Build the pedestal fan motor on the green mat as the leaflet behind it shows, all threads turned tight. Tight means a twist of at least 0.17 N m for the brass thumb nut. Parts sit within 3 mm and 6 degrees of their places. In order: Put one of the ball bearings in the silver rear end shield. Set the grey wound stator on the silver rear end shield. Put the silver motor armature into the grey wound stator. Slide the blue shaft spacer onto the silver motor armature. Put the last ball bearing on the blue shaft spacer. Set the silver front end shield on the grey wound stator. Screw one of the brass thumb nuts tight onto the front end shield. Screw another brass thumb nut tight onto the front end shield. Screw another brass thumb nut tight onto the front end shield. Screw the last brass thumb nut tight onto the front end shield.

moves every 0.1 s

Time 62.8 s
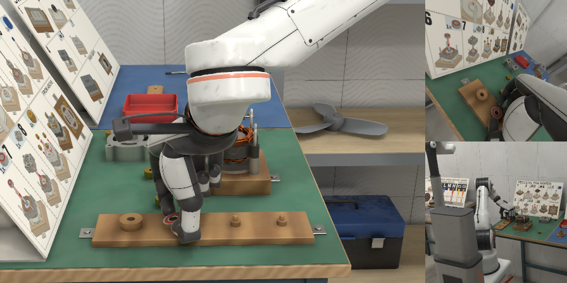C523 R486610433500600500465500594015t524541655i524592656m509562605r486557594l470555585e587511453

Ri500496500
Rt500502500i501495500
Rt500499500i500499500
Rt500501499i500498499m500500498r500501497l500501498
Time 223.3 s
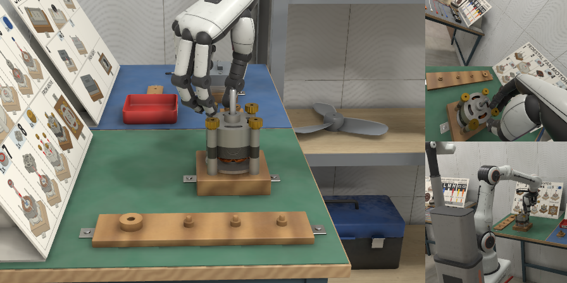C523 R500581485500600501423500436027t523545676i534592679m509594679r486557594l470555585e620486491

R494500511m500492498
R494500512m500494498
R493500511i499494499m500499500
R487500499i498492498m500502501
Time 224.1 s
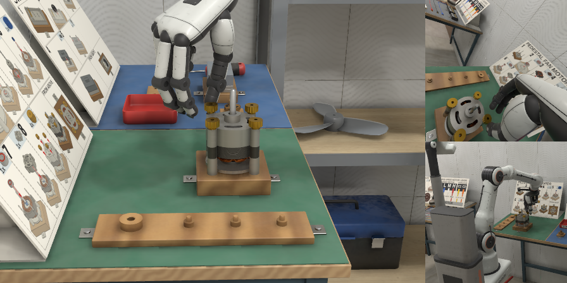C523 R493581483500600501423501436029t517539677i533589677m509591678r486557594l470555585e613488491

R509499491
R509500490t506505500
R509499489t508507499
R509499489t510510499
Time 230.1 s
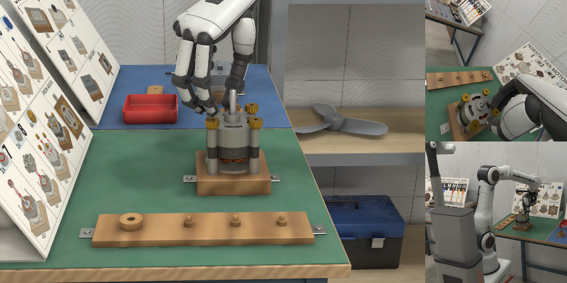C523 R501581485500600501423500436024t523547676i533589677m509595679r486557594l470555585e621485490

R494499511t497492501i501500500m500493498
R494499513m500493498
R493500514i499497500
R490500507i497494499m500500501
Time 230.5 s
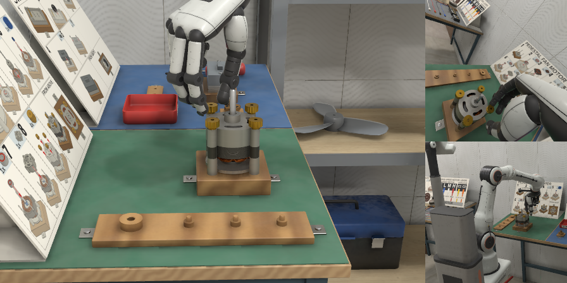C523 R497581488500600500423500436029t522542676i535596679m509588677r486557594l470555585e617487492

R484500492i497491498m500503501
R485500482i498492498
R494499484i500499500
R504499490i501502501
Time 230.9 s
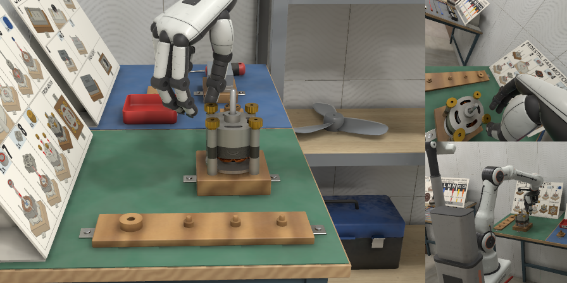C523 R493581483501600501423501436029t519539677i533588678m509591678r486557594l470555585e613488491

R508498492t502503500
R509499491t504504500
R509500489t507506500i500501500
R509499489t509509500
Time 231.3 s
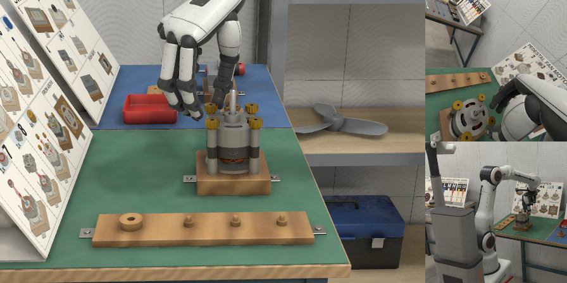C523 R496581480500600502423501436036t517534678i534590678m509591678r486557594l470555585e616487490

R509499489t510512499
R511499496t507514498
R520499507t509515497
R521499514t512513497
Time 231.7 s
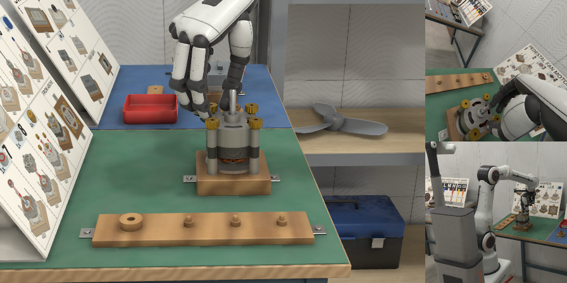C523 R501581481499600501423500436024t523547676i534593679m509591678r486557594l470555585e621486490

R512500513t507505499
R499500512t497496501
R494501512t495493502m499493498
R494500512t496494501m499492498
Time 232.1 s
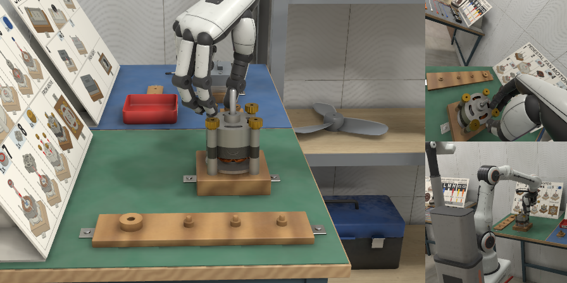C523 R501581485500600501423500436028t523544677i534592678m509595679r486557594l470555585e621486490

R494499511m499491497
R494499512t499499500m500493498
R494500512i499495499m500497499
R490500506i498492498m500502501
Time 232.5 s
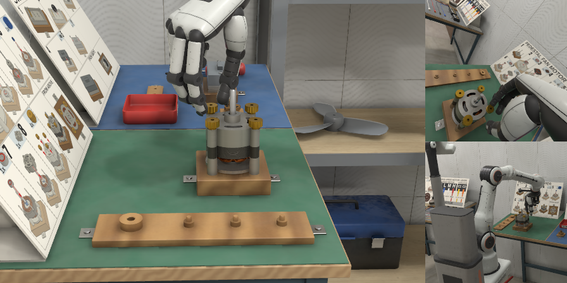C523 R497581488500600500423500436028t521542677i535597679m509587677r486557594l470555585e617487492

R484500491i498490498m500503501
R485500482i499493498m500503501
R495499484i500499500
R504498491i500502500
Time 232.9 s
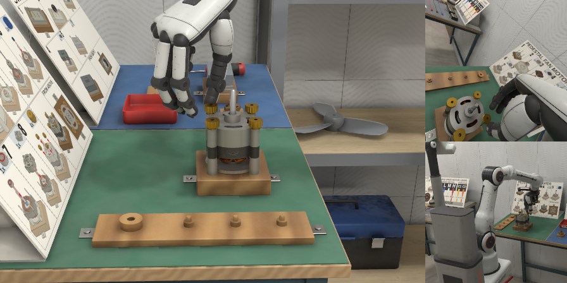C523 R493581483500600501423501436028t518539677i533588677m509590678r486557594l470555585e613488491

R508498492i500503501
R509499490t505504499
R509500489t507506499
R509499489t509508499
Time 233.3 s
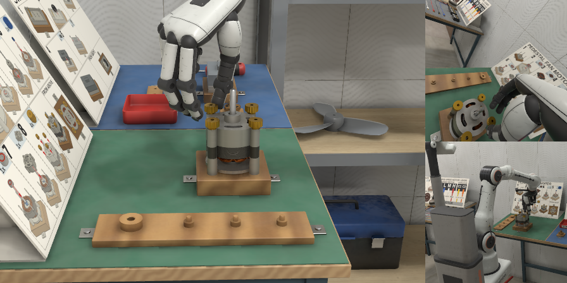C523 R496581480500600502423501436035t517534677i533591678m509590678r486557594l470555585e616487490

R508499489t510511499
R511499496t508513498
R520499507t510515498
R522499514t512514498
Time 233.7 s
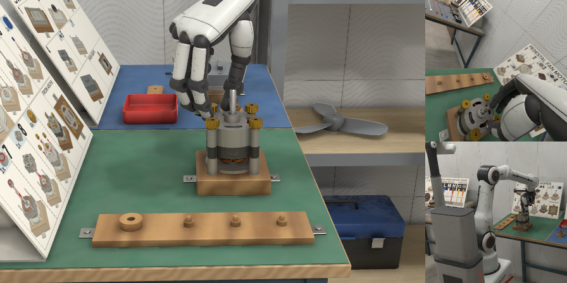C523 R501581481499600501423500436024t525546676i533592678m509591678r486557594l470555585e621486490

R511500514t504504499
R499500512t497496501m500497499
R494501512t495493501m500493498
R494500512m500492497
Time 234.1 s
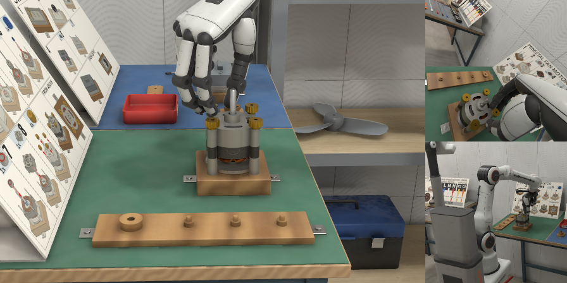C523 R501581485500600501423500436028t523544676i533591678m509595679r486557594l470555585e621486490

R494499512m500491497
R494499512t499499500i500498499m500493497
R494500512i499495498m500496499
R490500505i499492498m500502501
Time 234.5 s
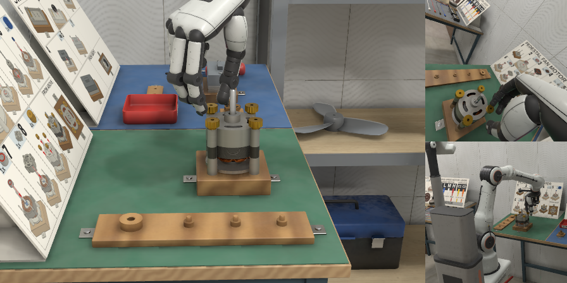C523 R497581488500600501423500436028t522542676i535597679m509587676r486557594l470555585e617487492

R483500491i498490498
R485500482i499492498m500503501
R495499484i500499500
R504498490i500502501
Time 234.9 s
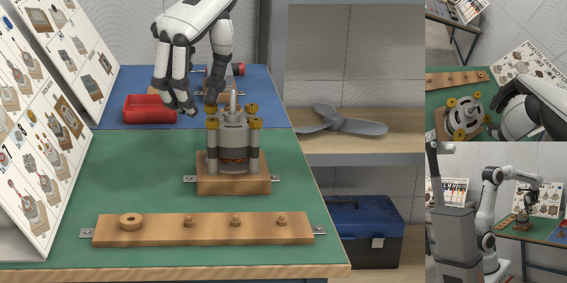C523 R493581483500600501423501436029t518539677i533588677m509590678r486557594l470555585e613488491

R508498492i500503501
R508499492t505504500
Rt507506499
Rt509508499
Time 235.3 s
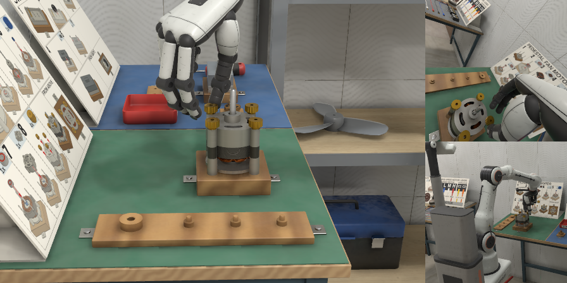C523 R494581482500600502423501436033t515536677i533590678m509590678r486557594l470555585e615487490

Rt510510499
Rt511511498
Rt511513498
Rt511514498
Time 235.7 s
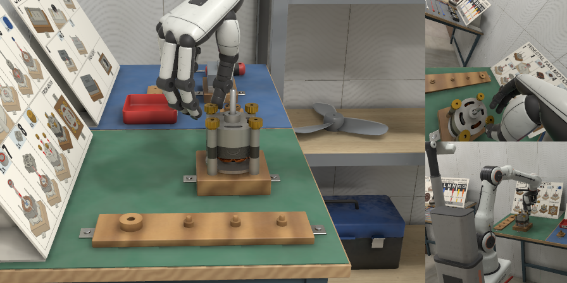C523 R495581482500600502423501436034t520535678i533590678m509590678r486557594l470555585e615487490

Rt510516497
R501499495t508517497
R503499493t507519496
R505499490t505520496
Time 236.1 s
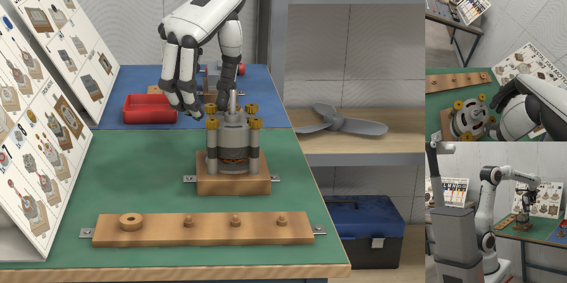C523 R496581481500600502423501436033t524536678i533590678m509590678r486557594l470555585e616487490

R506499489t503521495
R509499490t505522495
R517499500t508523495
R523498510t511522495
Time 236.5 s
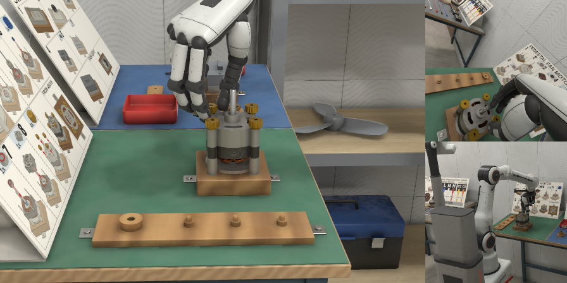C523 R500581481499600501423500436022t522551675i533598679m509590678r486557594l470555585e620486490

R516498512t513517496
R504500511t500495501i500487497
R496500512t495486504i500496500
R494501512t494485504i501500500m499493498
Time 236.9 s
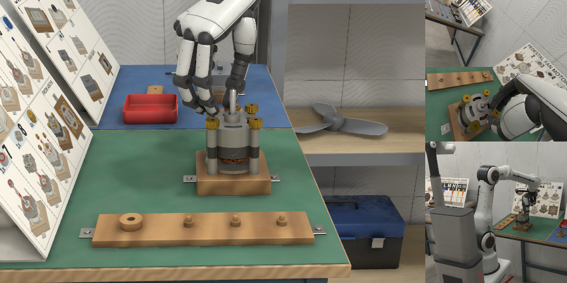C523 R501581484500600501423500436023t524549676i533590678m510596679r486557594l470555585e621485490

R494501512t496490502i500501500m499492498
R494500512m499493498
R494500512t499498500m500495498
R492500510i498494499m500501500
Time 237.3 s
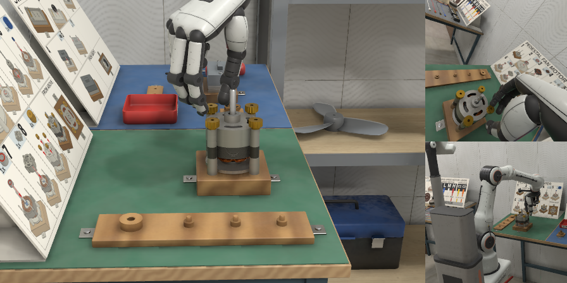C523 R498581488500600500423500436029t522542677i535597679m509588677r486557594l470555585e617487492

R487500497i498491499
R483499484i499491498m500503501
R490499482i500497499
R501499489i501502500
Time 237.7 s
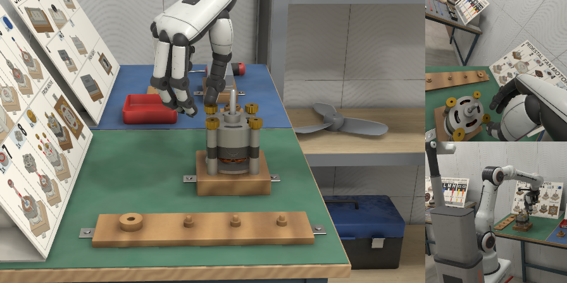C523 R492581483501600501423501436028t519539677i533588677m509590678r486557594l470555585e613488491

R508499492
R508499492t503504500
R506500493t506505499
Rt509506499
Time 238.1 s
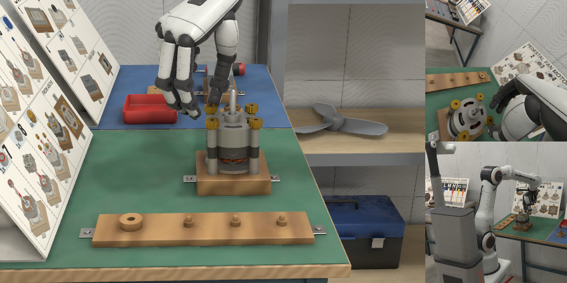C523 R494581482500600502423501436032t514537677i534590678m509590678r486557594l470555585e615487491

Rt511508499
Rt512509499
Rt513510499
Rt513512498
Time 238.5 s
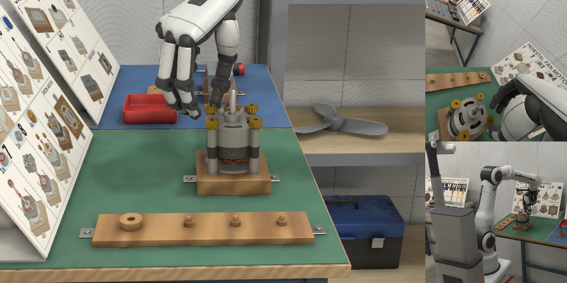C523 R494581482500600502423501436033t517536677i534590678m509590678r486557594l470555585e615487490

Rt513513498
Rt513514498
R502499495t512516497
R505499492t512517497
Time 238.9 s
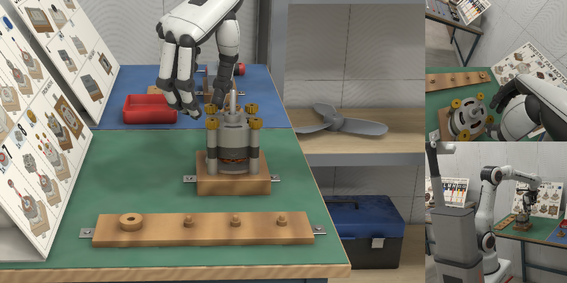C523 R495581482500600502423501436033t521536678i534590678m509590678r486557594l470555585e615487490

R507499488t511518496
R508499487t510520496
R509499489t508521495
R517499499t511522495
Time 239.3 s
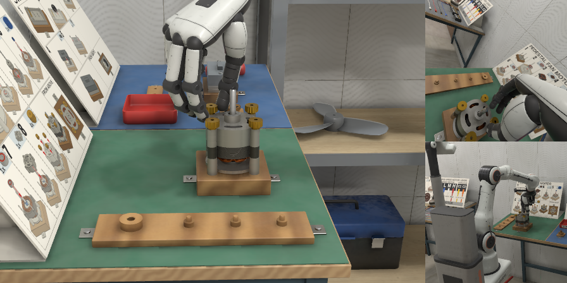C523 R498581480499600502424501435030t517539677i534591678m509591678r486557594l470555585e618486490

R523499510t514522495
R517498512
R505500511t497494502i499487498
R497500511t491486504i499494499
